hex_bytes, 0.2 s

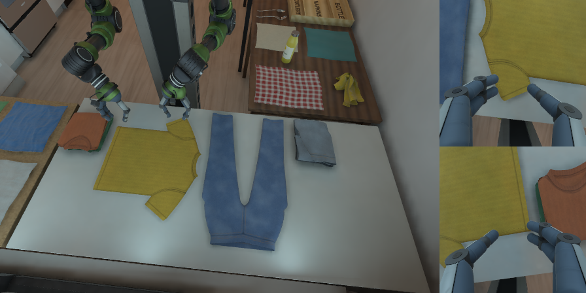R -395 722 527, -3 96 -26, -98 2 19, 47, tips 0 -33 146, 12 32 147, -12 32 147. L -155 721 545, -3 96 -27, -100 -2 3, 48, tips 0 33 145, 12 -32 146, -12 -32 146. Base. Camera 838, 3 88 48, 100 -3 0

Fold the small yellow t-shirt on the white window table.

7C580F88F7F1774800A058008008008008008008008008007877FA88180C7837F39ED800800800800800800800800800800800800
